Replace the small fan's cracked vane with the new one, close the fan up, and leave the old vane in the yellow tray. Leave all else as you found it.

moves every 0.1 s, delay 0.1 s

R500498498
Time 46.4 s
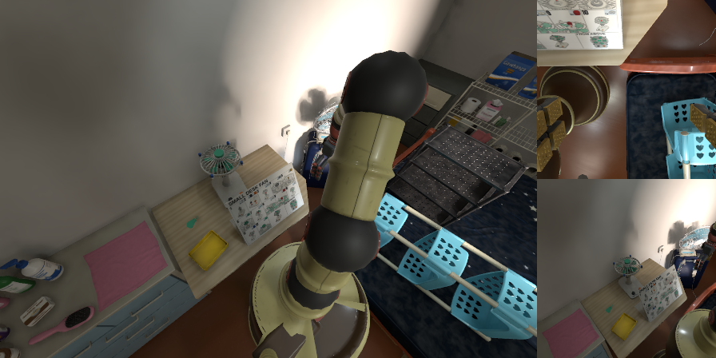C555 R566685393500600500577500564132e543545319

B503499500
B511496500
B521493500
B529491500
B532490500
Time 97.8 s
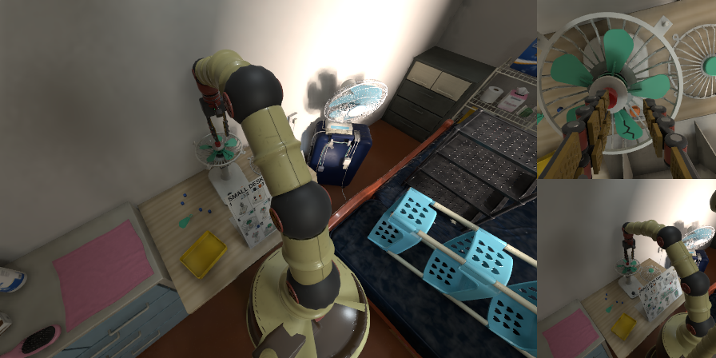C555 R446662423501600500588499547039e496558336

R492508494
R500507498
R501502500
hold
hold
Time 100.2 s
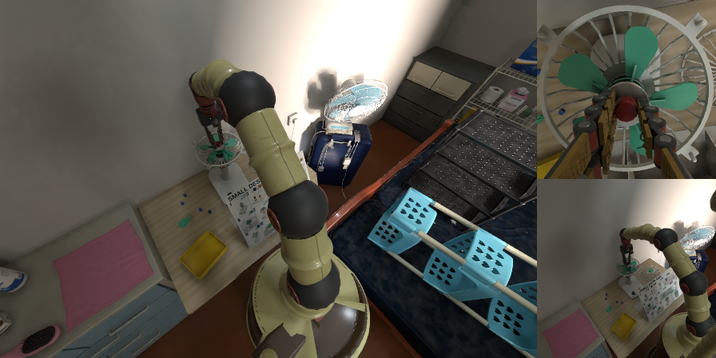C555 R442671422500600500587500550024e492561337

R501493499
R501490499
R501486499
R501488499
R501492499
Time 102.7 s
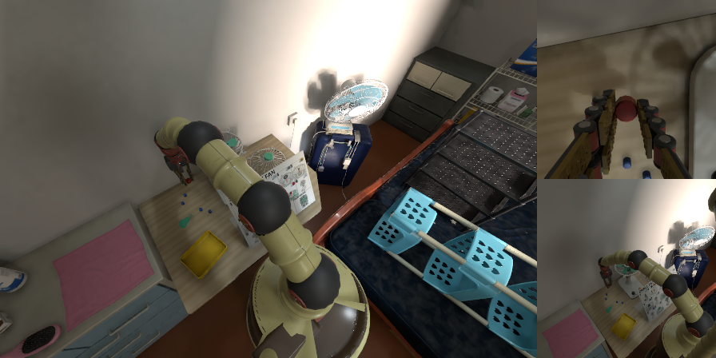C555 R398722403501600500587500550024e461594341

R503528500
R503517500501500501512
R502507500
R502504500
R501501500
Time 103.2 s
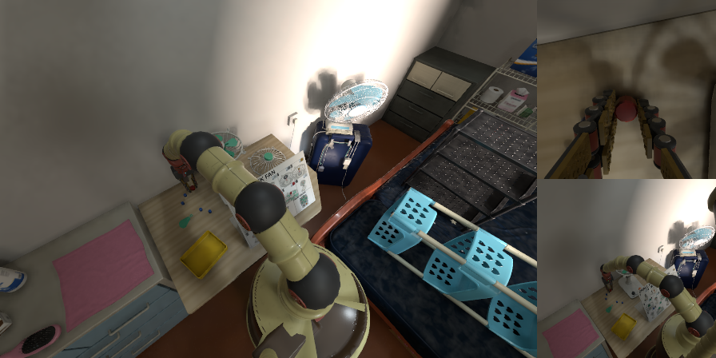C555 R398737403500600500587500550024e459603343

hold
hold
hold
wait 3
R502488500500500500533
R502475500
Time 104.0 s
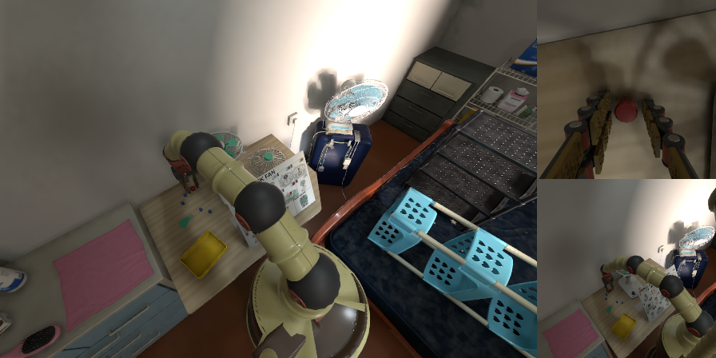C555 R398738403500600500587500550036e458604343

R501456500
R501443499
R501433499
R502428499
R502427499
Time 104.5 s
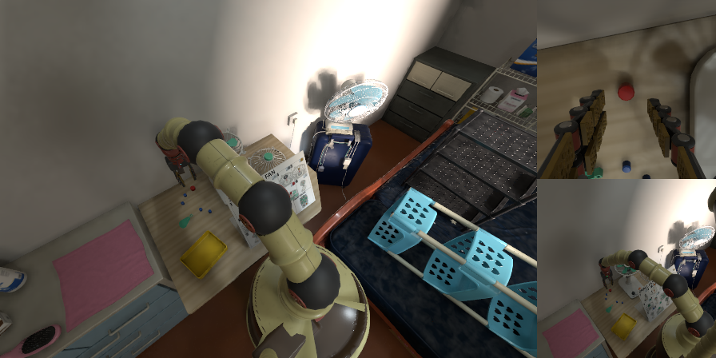C555 R398716403499600501587500550053e462589339

R502426500
R505427501
R511428504
R523433509
R536441514
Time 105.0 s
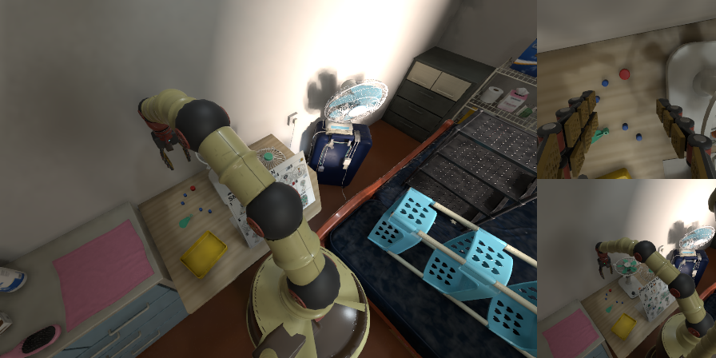C555 R400680404499600501587500550069e470571333

R550458520
R560475524
R566489527
R566496527499500499500
R557501523
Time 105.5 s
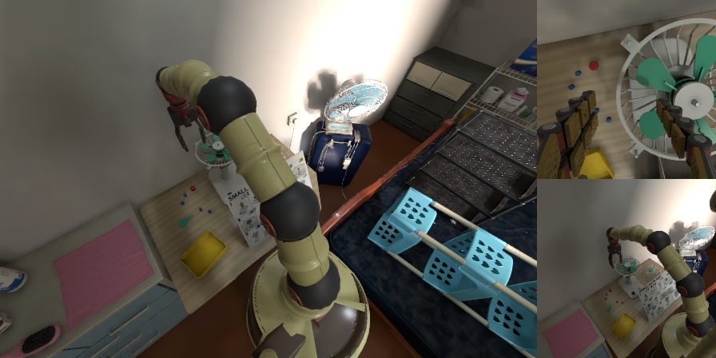C555 R423662414499600501587500550069e485560332

R545503517
R526507510
R512510504
R502508500
hold
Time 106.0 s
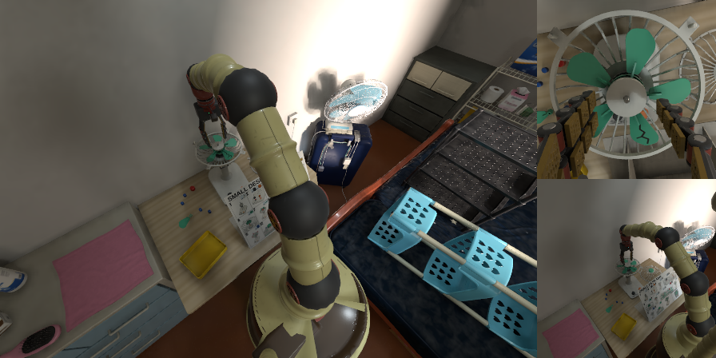C555 R442665422500600500587501550069e492559336

hold
hold
R501505499
R501512499
R501516499
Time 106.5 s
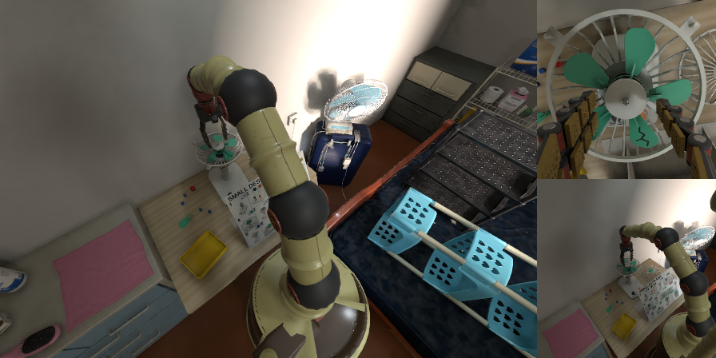C555 R442667422500600500587500550069e492559336

R500514499500500500473
R501509499
R501504499
hold
hold
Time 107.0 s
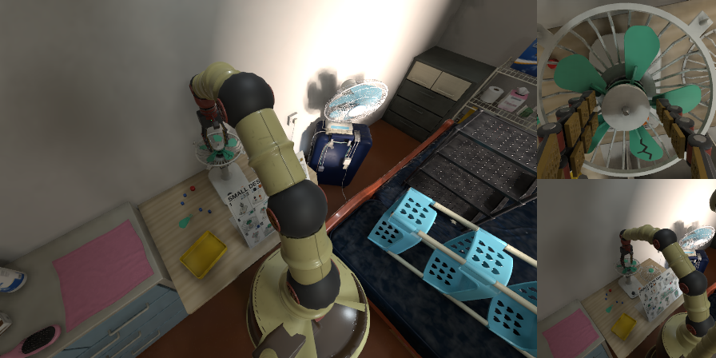C555 R442674422500600500587500550069e492562337

hold
hold
hold
R501496499
R501492499
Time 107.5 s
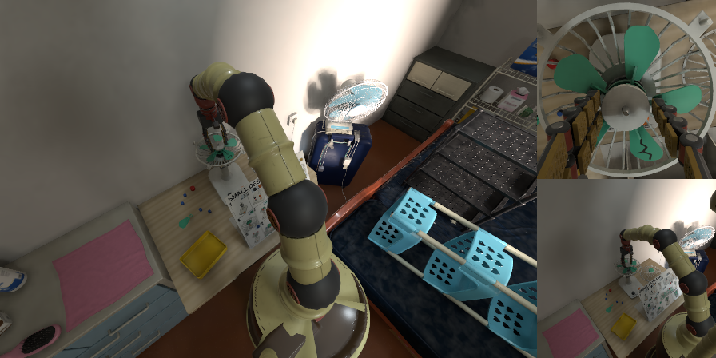C555 R442674422500600500587500550054e491562338

R501488499
R501485499
R501484499
R500488499
hold
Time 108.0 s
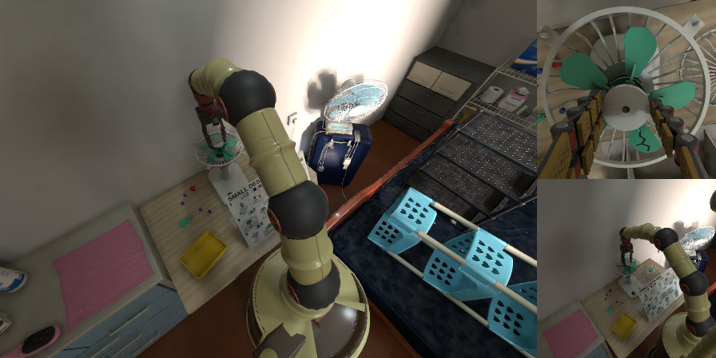C555 R442668422500600500587500550053e492560336

hold
R501499499
R501497498
R498490496
R493483491
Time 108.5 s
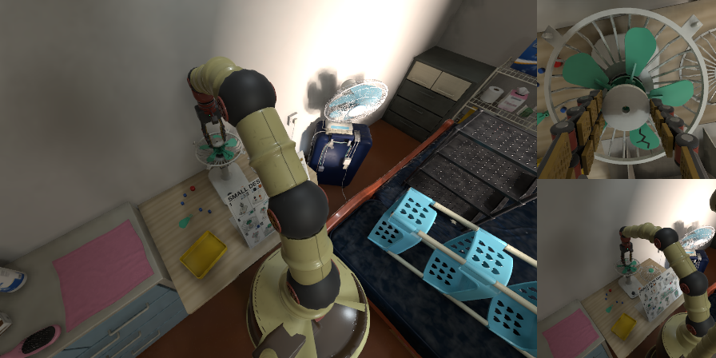C555 R442667421500600500587500550053e492560336

R479482478
R466488464
R455496454
R451503451
R451515452
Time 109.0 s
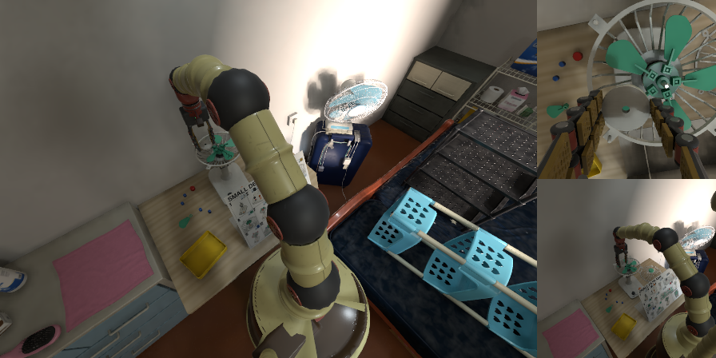C555 R429662409500600500587499550053e488556328

R456528456
R464544464
R473555473
R483565482
R490569490
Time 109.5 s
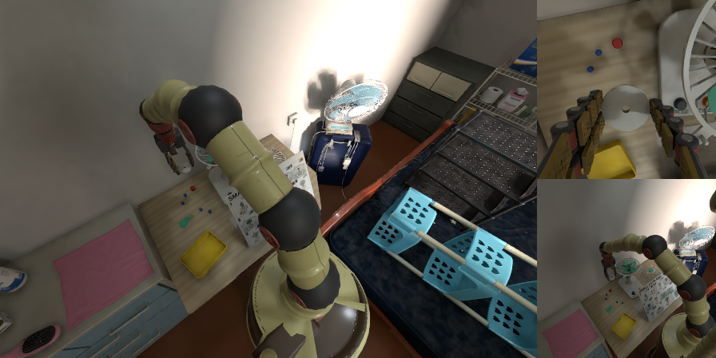C555 R409679389501600500587499550053e476561324

R497571495
R500571499
R502571501
R502569501
R503560501
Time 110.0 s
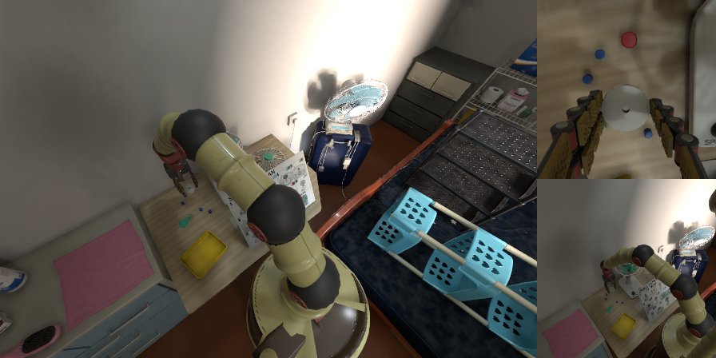C555 R406715386501600499587499550053e466578331

R502547501
R502531501
R502518501501500501512
R502509501
R503504500
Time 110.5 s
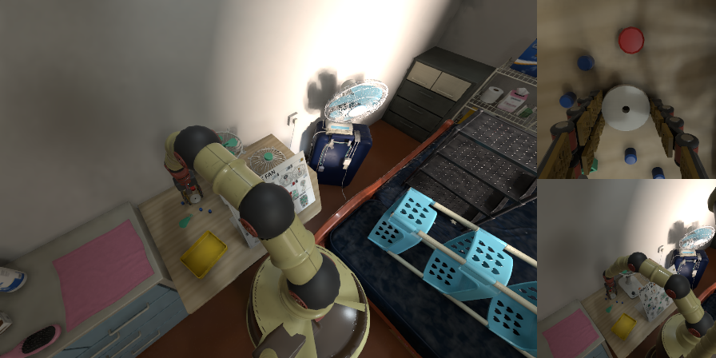C555 R406737386501600500587500550053e461592336

R502501500
hold
hold
hold
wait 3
R501489500500500500494
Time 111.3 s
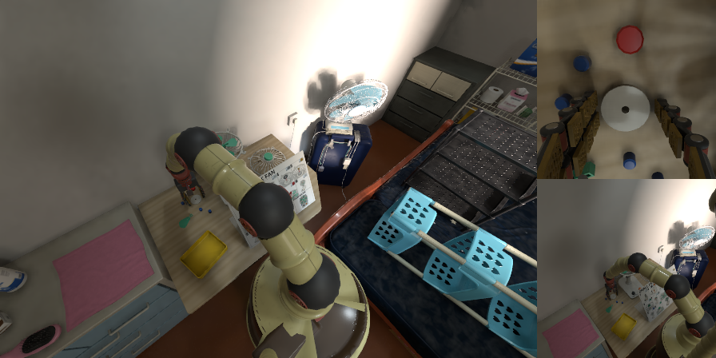C555 R406739386500600500587500550065e461593336

R501478500
R501461500502499498500
R503450499502498496500
R502438500503497495500
R502433500503497494500
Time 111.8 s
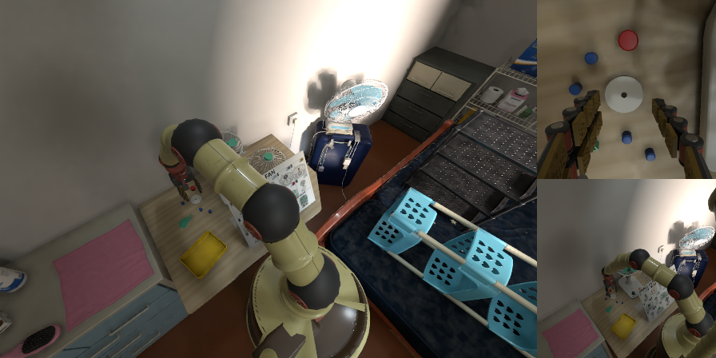C555 R406723386503600502586496552059e463584332

R501431500503497493500
R502431500503497493500
R504431502504498494500
R509431503504498494500
R518435507503497493500
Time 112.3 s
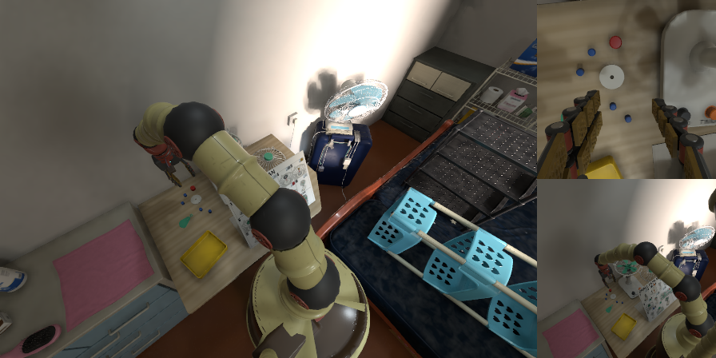C555 R407689387512599509582485555059e469567323

R529440512503497493500
R543454518504497493500
R553468523504497494500
R561483526504497494500
R562492527504498494500
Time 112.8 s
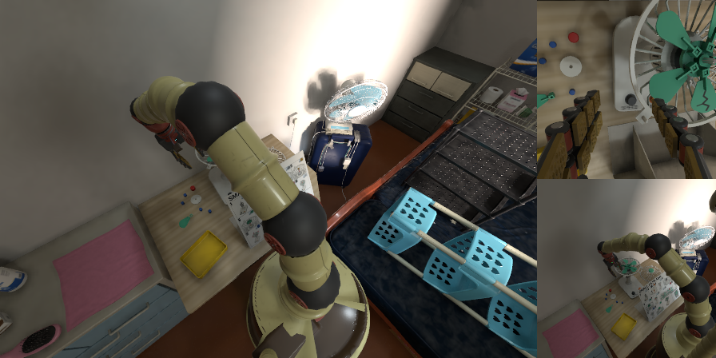C555 R425666395521596517577473558059e480555318

R561499525504498494500
R555502523504498494500
R542508518503498495500
R527513512503498496500
R515516506
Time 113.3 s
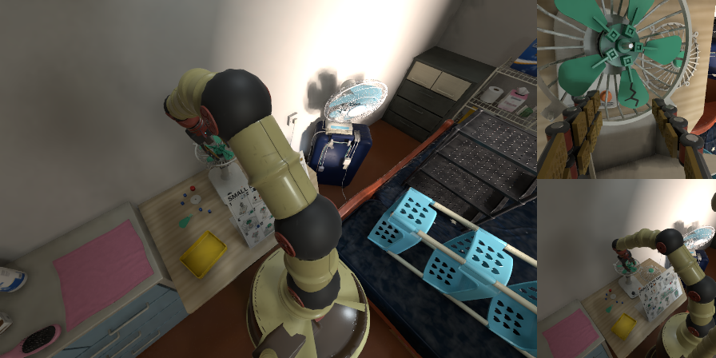C555 R450668406528593523572464559059e490551319

R508513504
R504507502
hold
hold
hold
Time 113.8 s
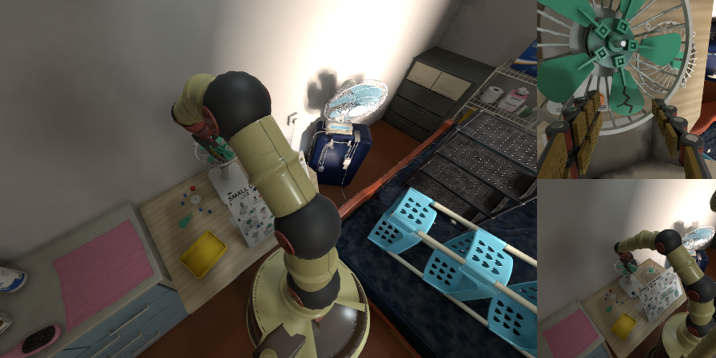C555 R453673407530592524571462559059e490552321

R503504500
R504509501
R505511502
R505509503500500500474
R504506502
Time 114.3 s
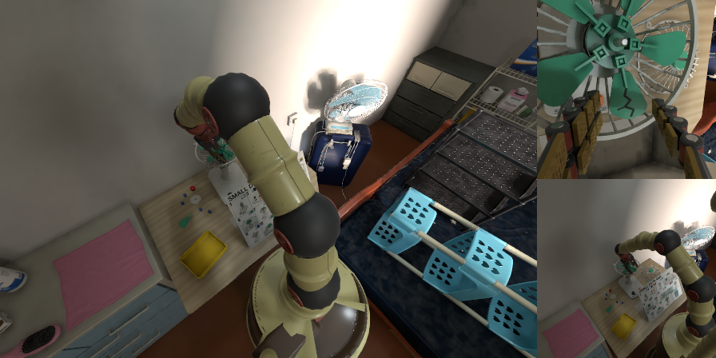C555 R454676408530592524571462559059e490554322

R503503501
hold
hold
hold
hold
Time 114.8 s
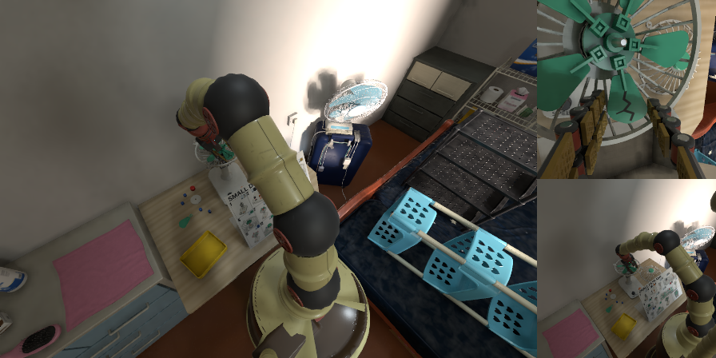C555 R455678409530592524571462559045e489555323

hold
R502498500500499500500
R503498501499496498500
R504497503497493497500
R504497504498492497500
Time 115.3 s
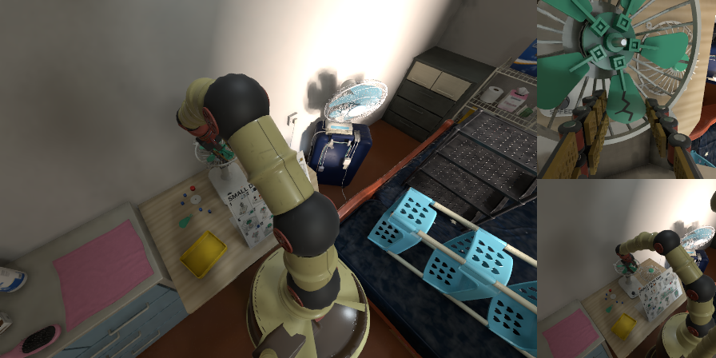C555 R455678409530592525568461562043e489555323

R505498504499491499500
R505499503500491500500
R505498503500491500500
R503495502
R502492501
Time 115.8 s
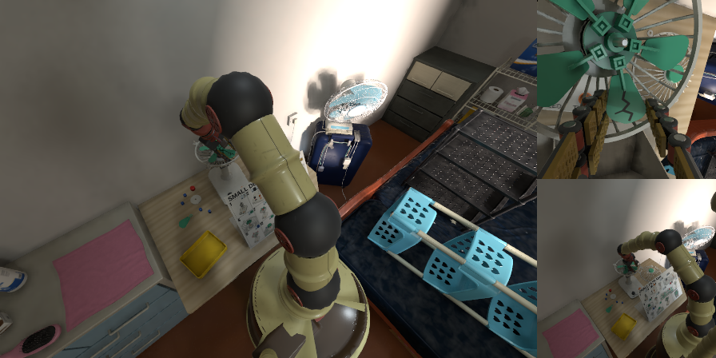C555 R457677411528592527557461572043e491554323

R501490500
R501490500
R501489499
R501489499
R501492499
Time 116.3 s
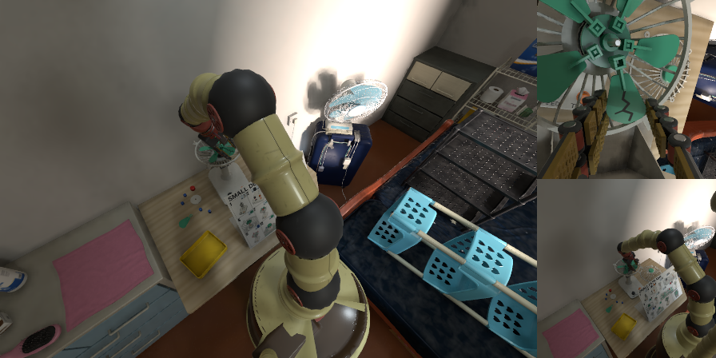C555 R457673411528592528557461572043e492552321

hold
hold
hold
R500494496500499500500
R499491490499497501500
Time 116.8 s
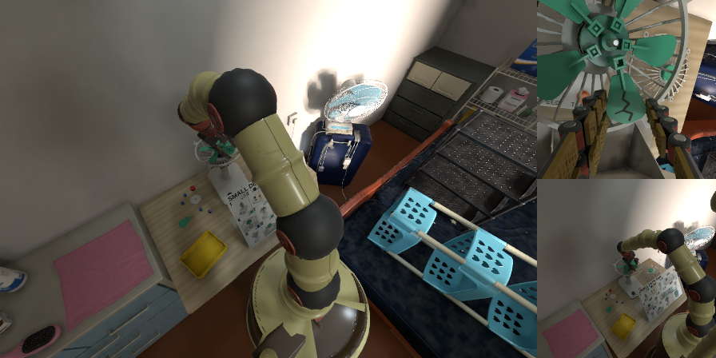C555 R457672411528592528557461572043e492552321

R496490475498494502500
R493494460497491503500
R488496445496488503500
R486497437495487503500
R485499432494486504500
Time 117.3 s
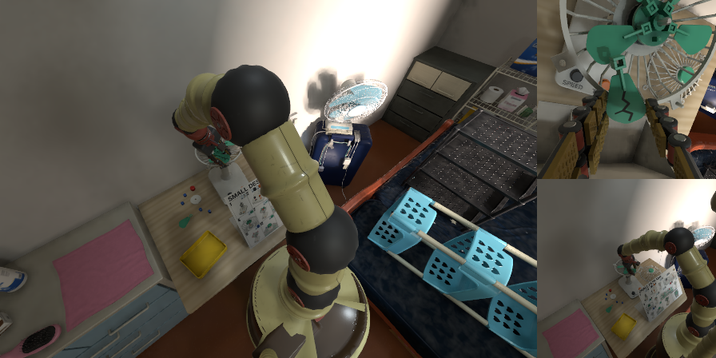C555 R453669393521594528547466582043e496545310

R485503432493485504500
R485506432492485504500
R485509433492485503500
R485514434492485503500
R486520435492485502500
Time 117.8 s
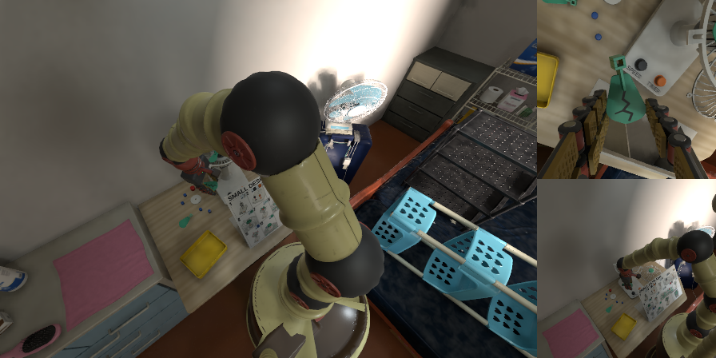C555 R444672360509597522525476594043e503539294

R487527437492485502500
R487533441492485502500
R488541446492484502500
R490549453492484502500
R492556463492485501500
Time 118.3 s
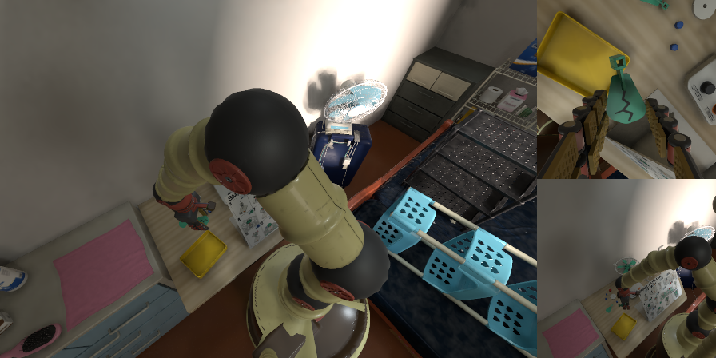C555 R437689330502599512499488599043e499540289

R495561472492485501500
R497560482493486501500
R499555489494488501500
R500541495496492501500
R501527498498495501500
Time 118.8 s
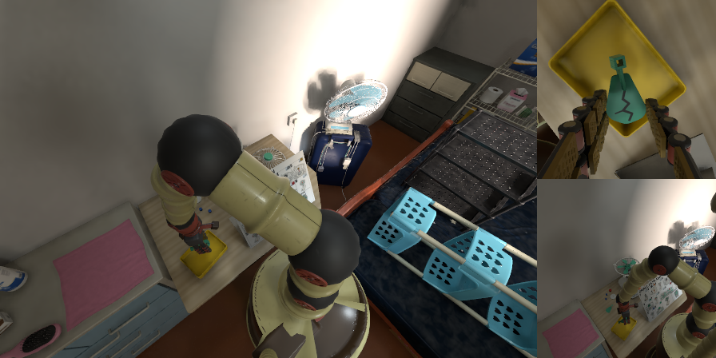C555 R436718319501600501476499597043e480553296

R502513500
hold
hold
hold
hold
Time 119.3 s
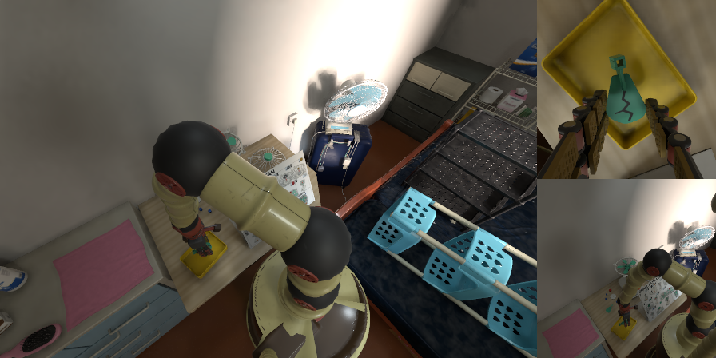C555 R436723319500600500473500596043e475558299

hold
R501499501
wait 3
R501507500
R500516500
R501524499
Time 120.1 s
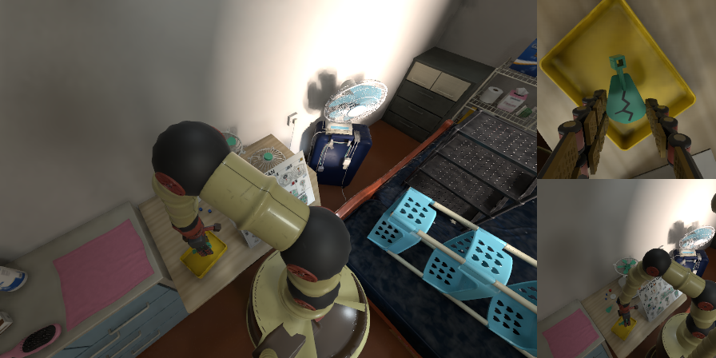C555 R435724319500600500473500596043e474559300

R501525499
R501520500
R502513500500500501513
R502507500
R502503500
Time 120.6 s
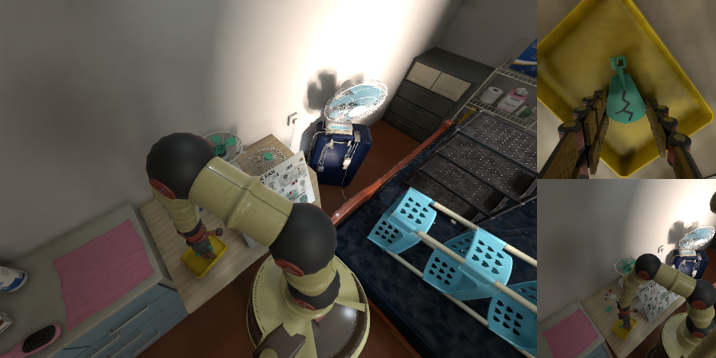C555 R436736319500600500473500596043e468567303

R500500500
hold
hold
hold
hold
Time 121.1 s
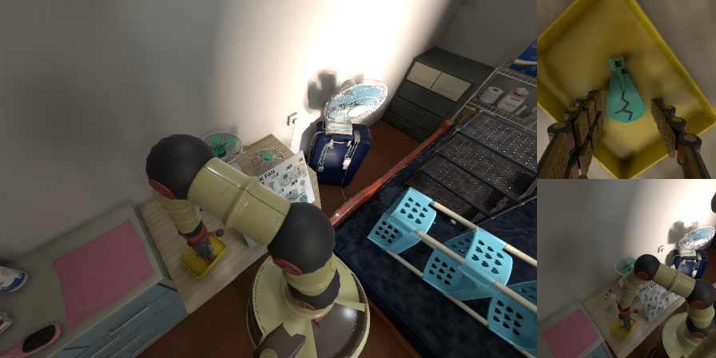C555 R435737319500600500473500596056e467568304

hold
R501488500500500500497
R501478500500500500508
R499470502500497500500
R497472505500493500500
R482476518500486500500
